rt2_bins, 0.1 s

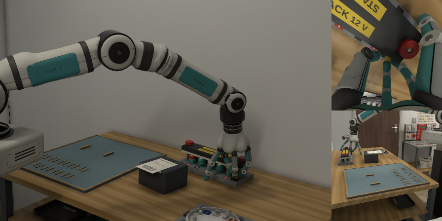R 635 -491 55, 17 -5 -98, -52 -85 -5, 14, tips 0 -16 147, 89 -29 145, 11 14 147, -6 9 144, -89 -29 145. Base. Camera -803 -938 644, 87 43 -26, 45 -89 4

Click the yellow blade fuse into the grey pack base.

0 128 128 127 128 128 128 254 128 128 128 128 128 128 128 128 128 128 128 128 128 128 128 128 128 128
